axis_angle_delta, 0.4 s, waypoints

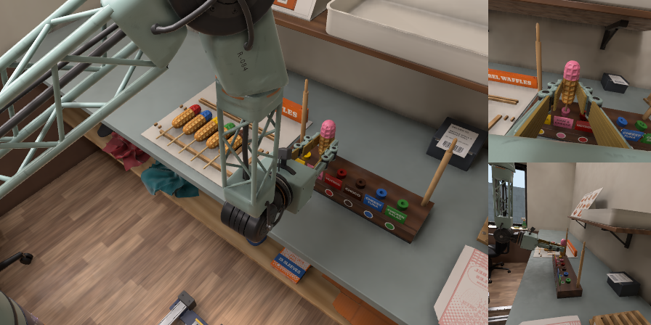R 878 -252 927, 97 8 -24, 9 -100 0, 37. Camera 252 -576 1622, 48 47 -74, 65 -76 -7

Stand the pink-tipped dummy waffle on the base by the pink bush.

position: 0.0 0.0 0.0; rotation: -0.60 0.76 -0.27 0.8; gripper: 5.2
